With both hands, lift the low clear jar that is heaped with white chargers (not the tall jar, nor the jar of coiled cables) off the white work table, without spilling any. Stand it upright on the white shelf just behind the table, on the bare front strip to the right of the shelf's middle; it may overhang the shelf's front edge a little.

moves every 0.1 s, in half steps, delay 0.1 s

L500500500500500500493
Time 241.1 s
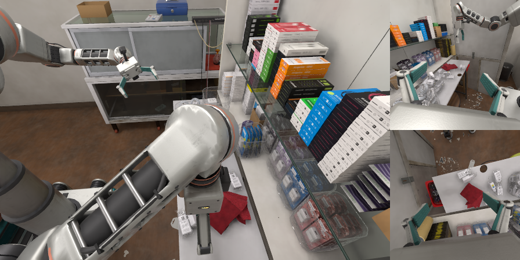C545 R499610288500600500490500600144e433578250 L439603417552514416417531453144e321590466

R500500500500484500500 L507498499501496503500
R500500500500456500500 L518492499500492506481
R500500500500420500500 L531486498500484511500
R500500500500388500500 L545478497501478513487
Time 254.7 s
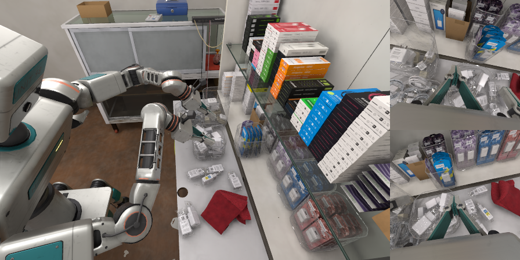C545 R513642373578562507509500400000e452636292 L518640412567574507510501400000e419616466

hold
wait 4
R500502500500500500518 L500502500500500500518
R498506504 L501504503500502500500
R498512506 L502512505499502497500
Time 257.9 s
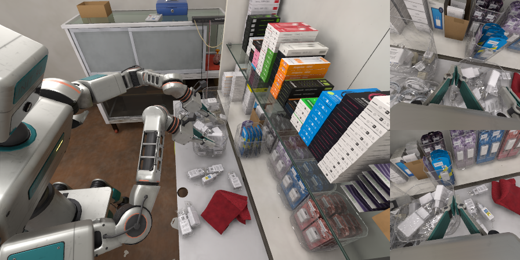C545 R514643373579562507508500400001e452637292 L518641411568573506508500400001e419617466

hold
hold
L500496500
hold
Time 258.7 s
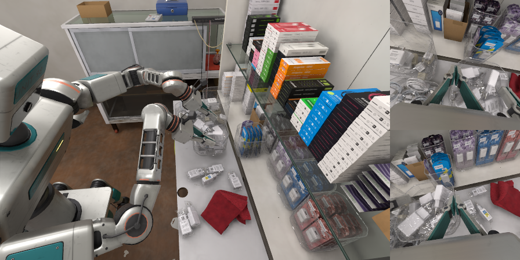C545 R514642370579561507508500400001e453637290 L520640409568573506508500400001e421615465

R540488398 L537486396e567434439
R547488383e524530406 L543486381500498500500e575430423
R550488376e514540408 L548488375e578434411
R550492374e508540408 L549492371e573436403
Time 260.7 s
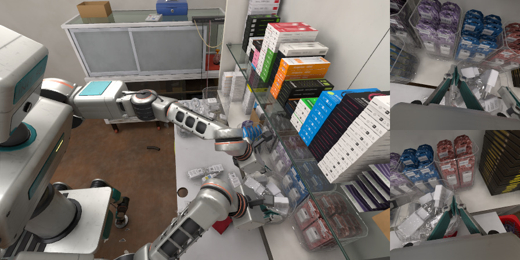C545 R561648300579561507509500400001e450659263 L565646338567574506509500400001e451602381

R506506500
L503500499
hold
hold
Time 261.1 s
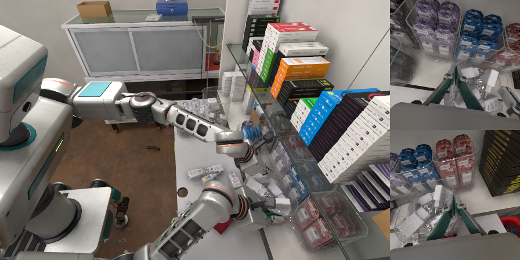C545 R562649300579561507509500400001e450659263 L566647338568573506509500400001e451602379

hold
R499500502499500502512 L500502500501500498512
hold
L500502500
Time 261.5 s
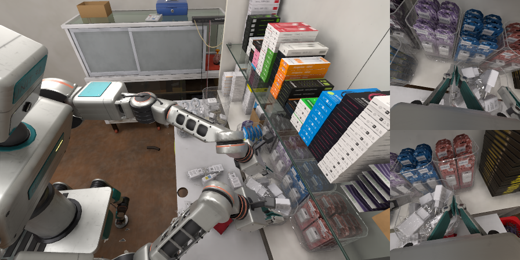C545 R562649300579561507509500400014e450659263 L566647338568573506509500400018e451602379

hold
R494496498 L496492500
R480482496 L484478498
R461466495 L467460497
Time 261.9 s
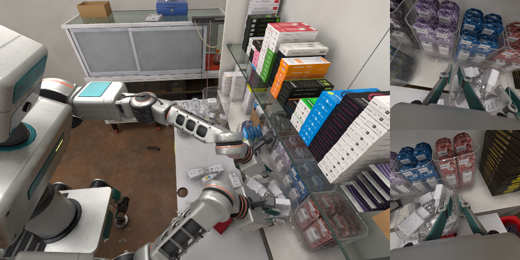C545 R561649300578562507509500400018e450659263 L566647338568573507509500400018e451602381

R440450494 L450442496
R425440493500500500527 L434428496500500500527
R414432492e511492459 L424420494
R417434491500500500540e515486454 L426420495499500502540
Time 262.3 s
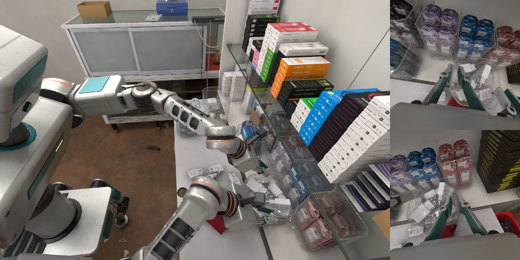C545 R550640299579561507509500400029e450660259 L557636337569572506509500400024e452595392

R425442493499500502540 L435430495499500502540
R446458495499500502515 L451448497499500502524
R468476498
L487486499
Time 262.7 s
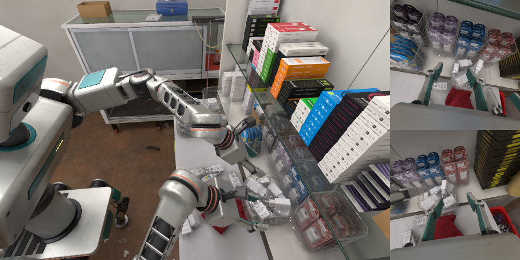C545 R540633298579561507509500400070e452657253 L548627336569573506509500400070e451588398

R496496498
hold
hold
hold
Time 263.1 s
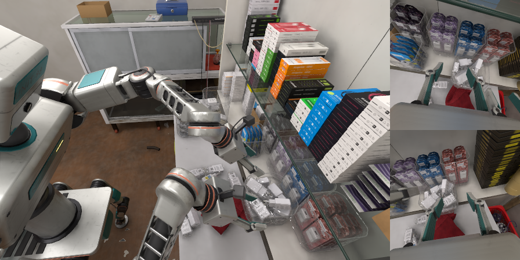C545 R540632298579561507509500400070e452657253 L547627336568573506509500400071e451587398

hold
hold
hold
hold
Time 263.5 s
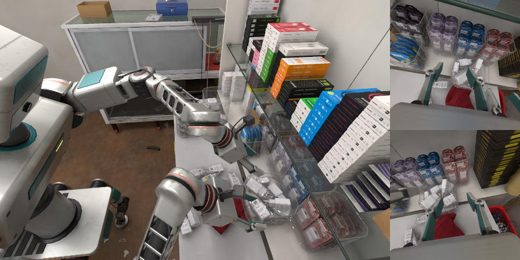C545 R540632298579561507509500400070e452657253 L547627336568573506509500400070e451587398

hold
hold
hold
hold
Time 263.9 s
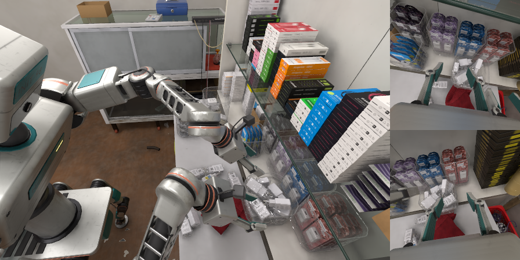C545 R540632298579561507509500400070e452657253 L548627336568573506509500400070e451587398

hold
hold
hold
hold
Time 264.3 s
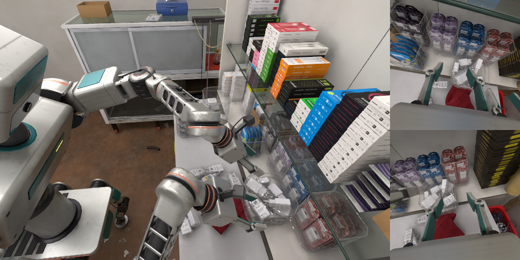C545 R540632298579561507509500400070e452657253 L547627336568573506509500400070e451587398

done
